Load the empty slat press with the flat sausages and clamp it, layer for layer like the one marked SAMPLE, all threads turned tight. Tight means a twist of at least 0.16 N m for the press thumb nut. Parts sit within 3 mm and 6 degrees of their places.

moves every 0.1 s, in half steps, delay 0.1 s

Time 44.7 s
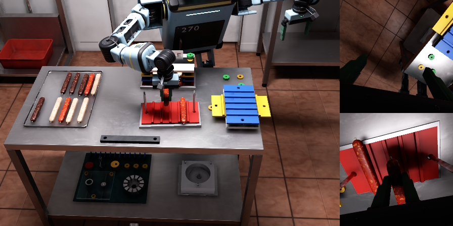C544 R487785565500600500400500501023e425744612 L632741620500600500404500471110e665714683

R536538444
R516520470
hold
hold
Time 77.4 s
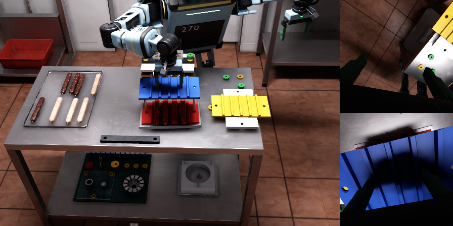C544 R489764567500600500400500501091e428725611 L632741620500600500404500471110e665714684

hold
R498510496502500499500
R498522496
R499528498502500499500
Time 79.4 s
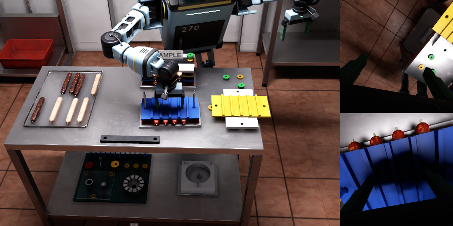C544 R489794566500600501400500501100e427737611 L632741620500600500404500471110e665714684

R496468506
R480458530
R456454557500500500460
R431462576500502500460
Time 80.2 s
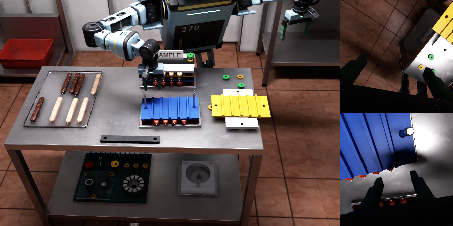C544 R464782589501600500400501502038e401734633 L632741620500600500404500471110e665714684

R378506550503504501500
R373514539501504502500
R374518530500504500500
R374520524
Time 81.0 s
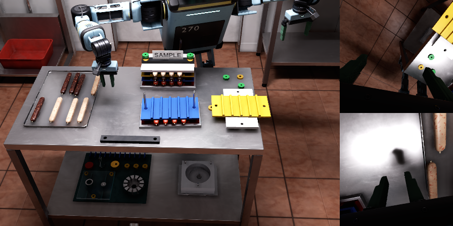C544 R409789603501600501400500507032e383735675 L632741620500600500404500471110e665715683

R375516532498502501500e495500567
R378518539e498502559
R381512538500502500500e500502548
R402512529
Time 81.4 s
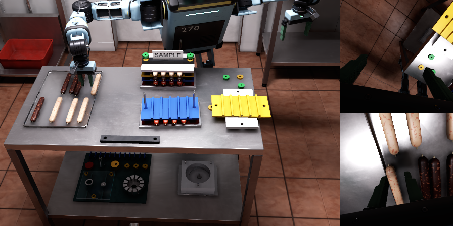C544 R383793610501600500400501509032e382735687 L632741620500600500404500471110e665714683

R428510519
R464506508
R490502502499500503500
hold
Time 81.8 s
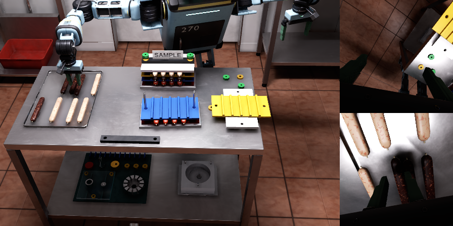C544 R373794613501600500400501509032e382735689 L632741620500600500404500471110e665714683

hold
hold
hold
R500508515500500500475
R499516530
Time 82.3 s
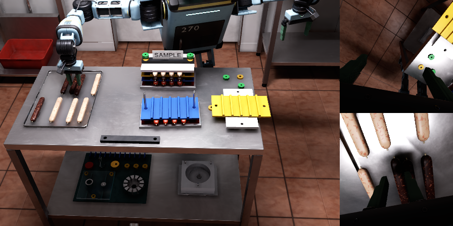C544 R373795614500600500400500509031e383735691 L632741620500600500404500471110e665714683

R500524537
R502528532
R503528518e502508514
R502524506
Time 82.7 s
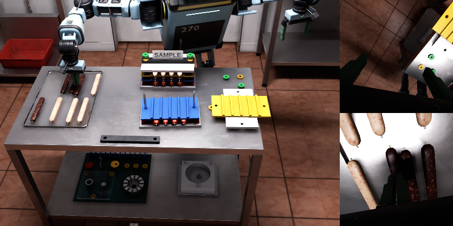C544 R373800621500600500400500509004e383735696 L632741620500600500404500471110e665714684

R500520500
R500516500
R500508500
hold
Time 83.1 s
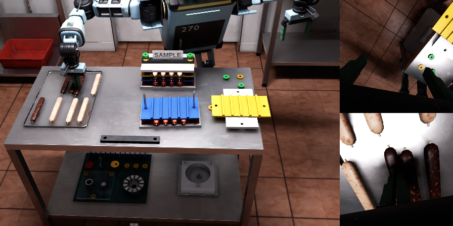C544 R373803621500600500400500509004e383735696 L632741620500600500404500471110e665714684

R506502500
R514502498
R519502499
R519502499
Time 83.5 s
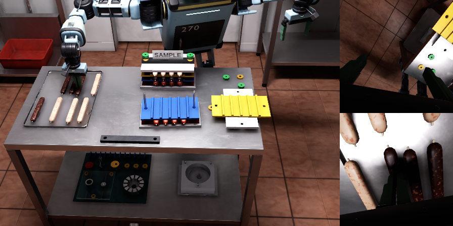C544 R375803620500600500400500509004e383735696 L632741620500600500404500471110e665714684

hold
R504500498
R502490499
R501474497
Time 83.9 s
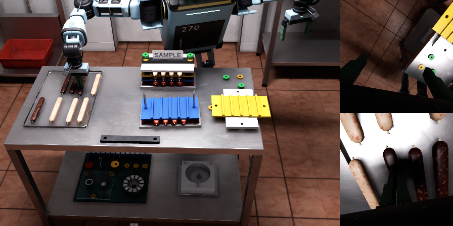C544 R377803620500600500400500509004e383735696 L632741620500600500404500471110e665714684

R497456493
R495450483500500500528e498504486
R495468467
R494490459
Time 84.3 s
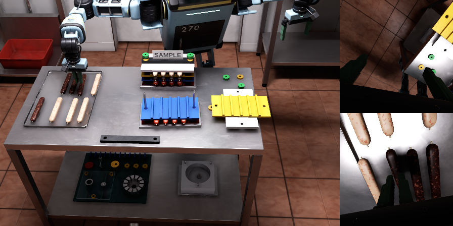C544 R376794617500600500400500509024e383735693 L632741620500600500404500471110e665714683

R496500469
hold
hold
hold
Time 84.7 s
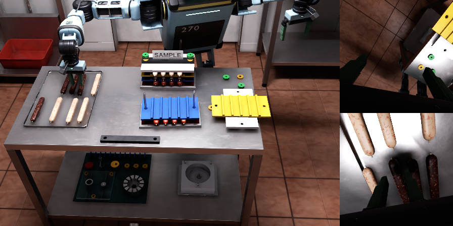C544 R376794613500600500400500509032e382735689 L632741620500600500404500471110e665714683

hold
hold
R501520508500492500497
R502538516500486500497
R502544516500488500500
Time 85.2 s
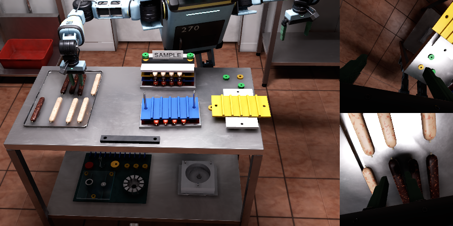C544 R376797614500600500400500505029e383735691 L632741620500600500404500471110e665714683

R503540512500492500497
R502536506
R501530502500498500497e500508500
R500518500
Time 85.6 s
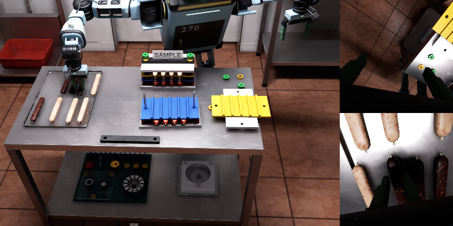C544 R376805616500600500400500500024e383735691 L632741620500600500404500471110e665714683

R500510500500500500497
R500506500
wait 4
R500502500
R500482500
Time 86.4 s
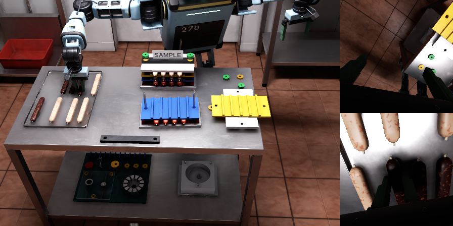C544 R377806616500600500400500500023e383736691 L632741620500600500404500471110e665714683

R506460498
R534444488
R565440480
R590442472e499502470
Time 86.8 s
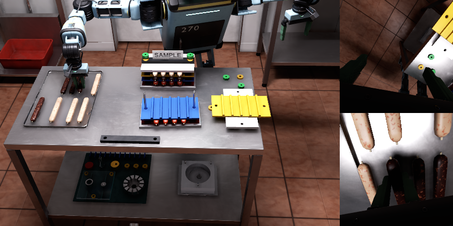C544 R381798614500600500400500500023e383734691 L632741620500600500404500471110e665714683

R603446467e499504455
R607448465e500502446
R609452466e502498436
R607456467e505498427
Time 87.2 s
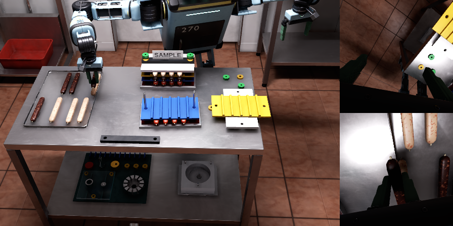C544 R403786607500600500400500500023e383735680 L632741620500600500404500471110e665714683

R609460466
R610462464
R612466463
R613468460
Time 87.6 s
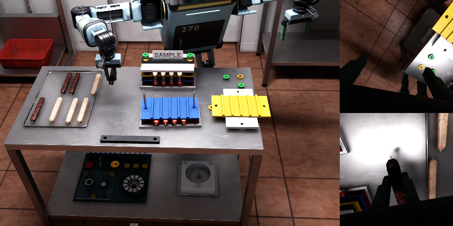C544 R427777600500600500400500500023e386733661 L632741620500600500404500471110e665714684

R613472460
R613476458
R612482457
R612492452e571488400
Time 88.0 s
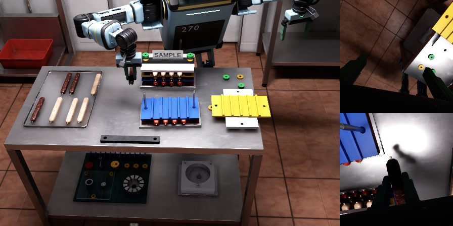C544 R449772592500600500400500500023e393732644 L632741620500600500404500471110e665714684

R611502448e575486409
R605510440
R601520435500502500500
R596530428
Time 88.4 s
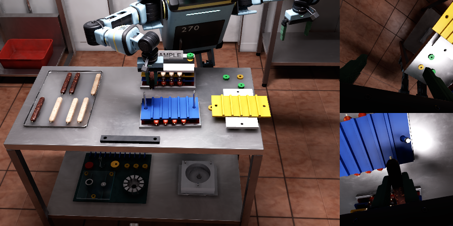C544 R475772579500600500400500500023e415730619 L632741620500600500404500471110e665714684

R591534426
R586538426
R581538428
R566534440
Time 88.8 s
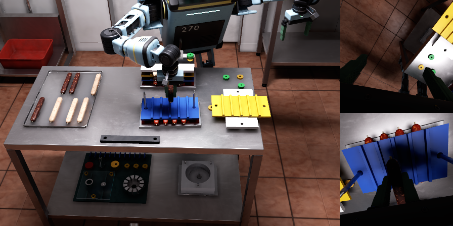C544 R495780563500600501400500501023e436733607 L632741620500600500404500471110e665714684

R547526457
R521514478
R505504491
hold
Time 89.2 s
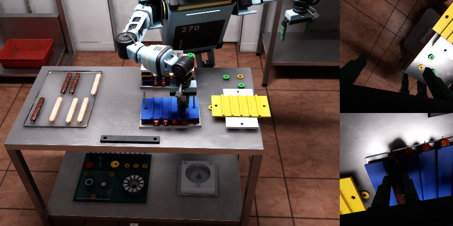C544 R504784556500600501400500501023e445735604 L632741620500600500404500471110e665714684

hold
R500518500498500501500
R500536500
R498542501
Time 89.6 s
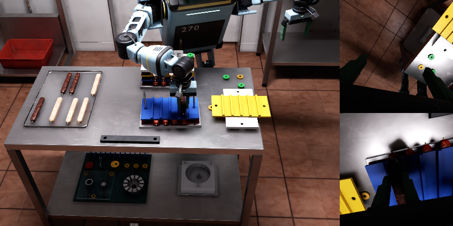C544 R504787556500600500400500501023e444736604 L632741620500600500404500471110e665714684

R500532500
R500518500
R500506500500500500505
R500500500
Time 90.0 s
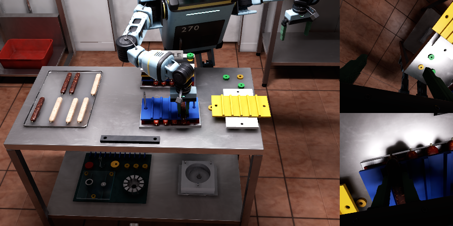C544 R504792556500600500400500501024e444739604 L632741620500600500404500471110e665714684

R500496500
R500472500e496480502
R495446504
R464452523
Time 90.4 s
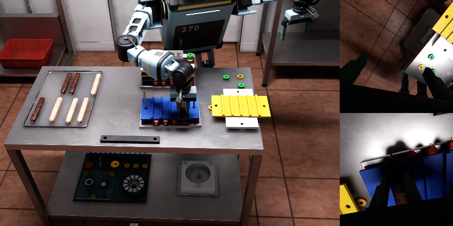C544 R504788556500600500400500501028e444735604 L632741620500600500404500471110e665714684

R428474545500500500504
R402488557
R396494562
R392500564
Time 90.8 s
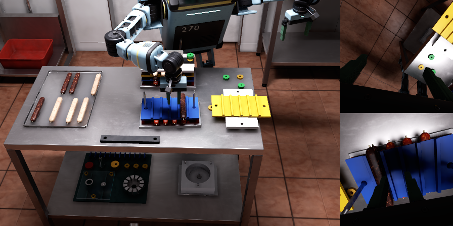C544 R488783565500600499400500501032e423734613 L632741620500600500404500471110e665714684

R392502564
R391502562502500499500
R390504560
R390506560503502501500
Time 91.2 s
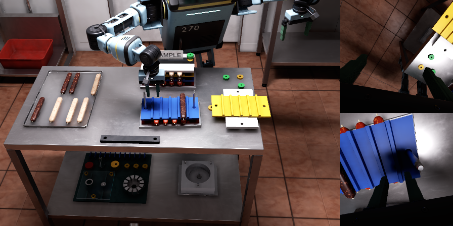C544 R465783579500600499400500501032e403735630 L632741620500600500404500471110e665714684

R390506558
R391506555
R388508554
R387508552500502500500
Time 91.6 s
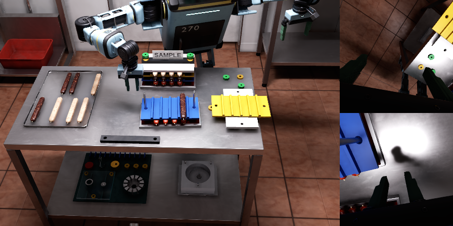C544 R441785591500600500400500502032e389735652 L632741620500600500404500471110e665714684

R386510549
R386512542500502500500e475498597
R383514537502504499500e482500587
R383516535e490500575
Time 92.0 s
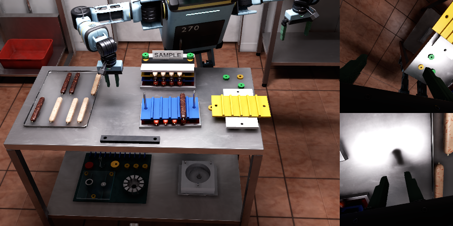C544 R416787601500600500400500503032e383734674 L632741620500600500404500471110e665715683

R383516531500504500500e494500565
R383520535e497502557
R384516539e500500552
R385516541e501498545
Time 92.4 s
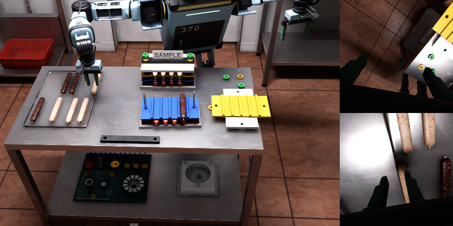C544 R390791609501600500400501506032e382734687 L632741620500600500404500471110e665714684

R390514536e502498536
R410512528e501500519
R433510516
R466506507
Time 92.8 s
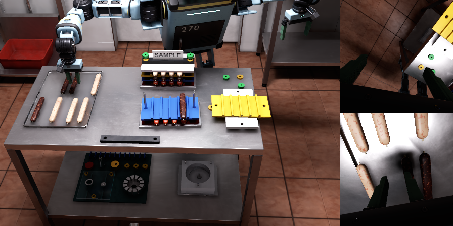C544 R369794616501600500400501506032e383734692 L632741620500600500404500471110e665714683

hold
hold
hold
hold
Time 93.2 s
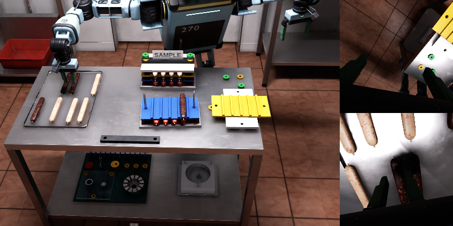C544 R366794616500600500400500506032e383734692 L632741620500600500404500471110e665714683

hold
R499518507
R499538513
R499544513
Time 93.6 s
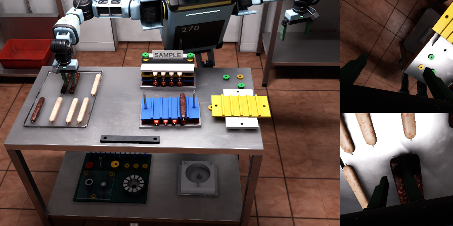C544 R366798618500600500400500506032e383734692 L632741620500600500404500471110e665714683

R500540511500502500497
R500534506
R501528502500500500497e500508500
R500518500
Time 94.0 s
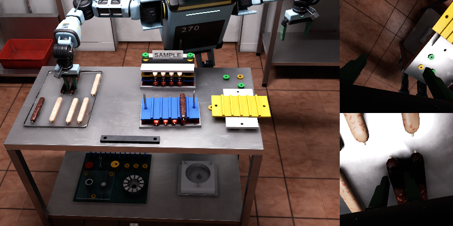C544 R366805619500600500400500506026e383734693 L632741620500600500404500471110e665714683

R499508498498500501497
hold
R500502500500500500497
hold
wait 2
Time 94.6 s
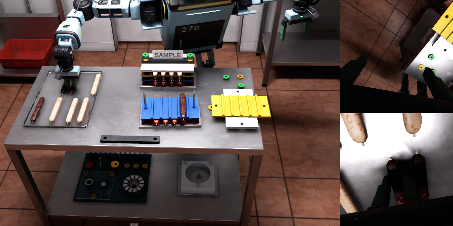C544 R366807619500600500400500506023e383735693 L632741620500600500404500471110e665714684

R500498500
R500478500
R506456498
R536442487
R571438473
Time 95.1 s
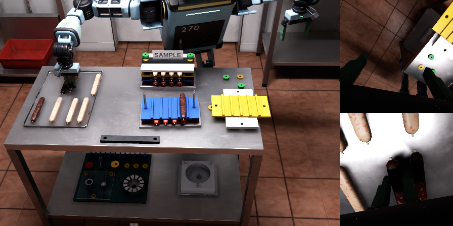C544 R369799618500600500400500506023e383734694 L632741620500600500404500471110e665714683

R594438461e498502475
R603442456e498506462
R607444454e497504451
R607446456e500498437
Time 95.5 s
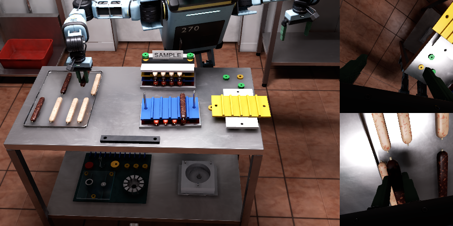C544 R390786609500600499400500506023e382734686 L632741620500600500404500471110e665714684

R609448455502498499500e503500428
R610450453
R611450450
R610454451500500500500
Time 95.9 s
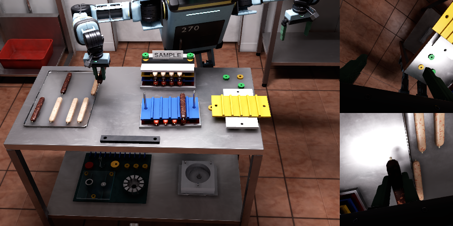C544 R414775599500600500400500505023e384734669 L632741620500600500404500471110e665714683

R611456450
R611458448500498500500
R611462448
R612464446500498500500e555484397
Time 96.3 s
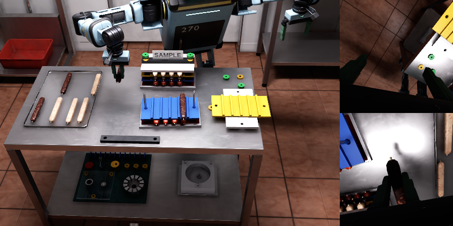C544 R438766588500600500400500505023e392732646 L632741620500600500404500471110e665714683

R613470443e567478399
R613478443500498500500
R614498441500496500500
R609518438
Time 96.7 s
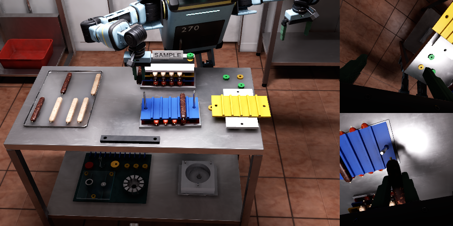C544 R460761577499600500400499503023e404729629 L632741620500600500404500471110e665714683

R602542439499496498500
R595560442
R589574442
R577578445498498501500
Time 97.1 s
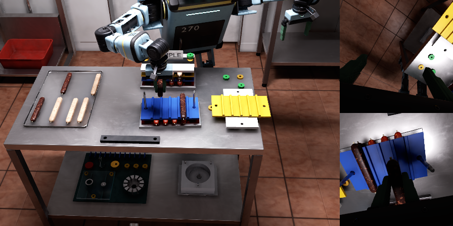C544 R484773563500600501400500501023e427733611 L632741620500600500404500471110e665714683

R557568455
R540554466
R518530482
hold
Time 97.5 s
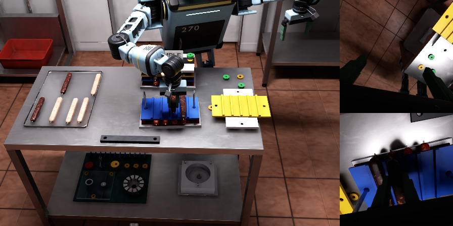C544 R494784555499600500400499501023e437737607 L632741620500600500404500471110e665714683

R497500499
hold
R500504500
R501518502e496502502
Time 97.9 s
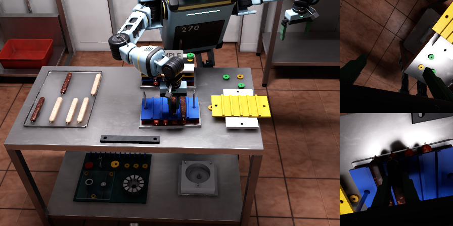C544 R494784555500600500400500500023e437737607 L632741620500600500404500471110e665714683

R501534502499502498500e496508502
R500538500
R500532500500500500500
R500520500
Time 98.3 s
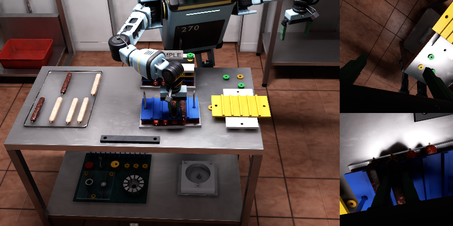C544 R494792555500600500400500501023e436740607 L632741620500600500404500471110e665714684

R500506500500500500505
hold
R500494500
R500470500
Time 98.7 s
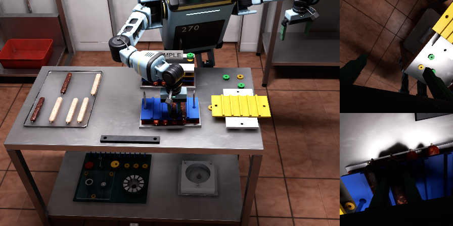C544 R494792555500600500400500501028e436740607 L632741620500600500404500471110e665714684

R497446503
R476448527
R449466555500500500504
R424480574
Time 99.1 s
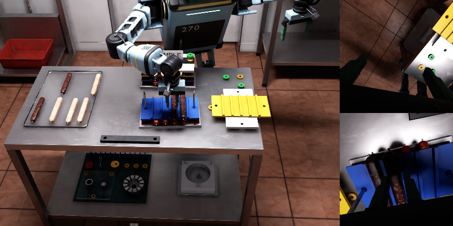C544 R491783559500600499400500501028e434737608 L633741620500600500404500471110e665714684

R410488582502502499500
R402496583
R396500579
R390504575
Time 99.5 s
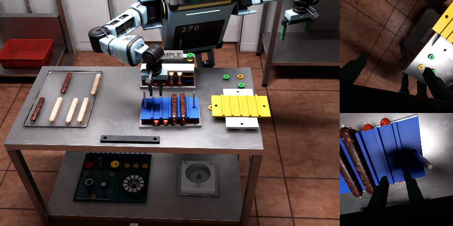C544 R468781578500600499400500502032e407736625 L632741620500600500404500471110e665714684

R389506567502502499500
R384510560
R384512554503502501500
R381514548501502502500
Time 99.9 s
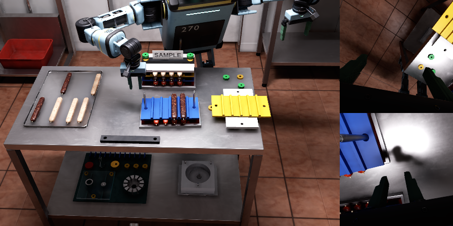C544 R443783592500600500400500503032e391736648 L632741620500600500404500471110e665714684

R381516542500502500500
R378518535
R377518531500502500500e476492590
R377518531501504502500e485498580
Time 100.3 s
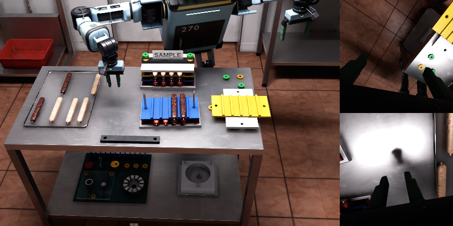C544 R417787600500600500400500505032e384733669 L632741620500600500404500471110e665714684

R376518529e491496568
R376516529500502500500e494496561
R377516531500502500500
R377514533
